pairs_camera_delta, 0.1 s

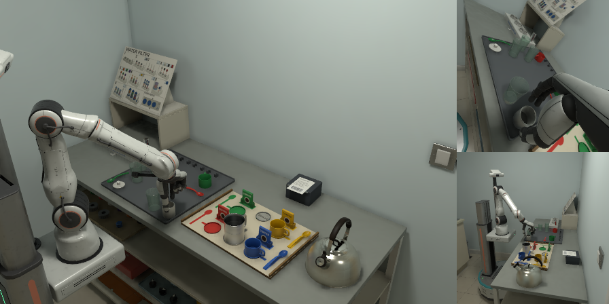R -249 203 1789, 0 87 48, 1 -48 87, 67, tips 21 22 177, 33 110 178, 9 110 178, -14 57 93, -30 56 84. Base. Camera 1113, -1 -88 -48

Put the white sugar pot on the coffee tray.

position x=+0 y=+16 z=+9 rotation rx=+0.0 ry=+0.1 rz=-0.1 grip=+1 thumb thumb_x=+0 thumb_y=+0 thumb_z=+0 index index_x=+0 index_y=+0 index_z=+0 middle middle_x=+0 middle_y=+0 middle_z=+0 ring ring_x=+0 ring_y=+0 ring_z=+0 little little_x=+0 little_y=+0 little_z=-1 | base forward=+0 left=+0 turn_left=+0.0
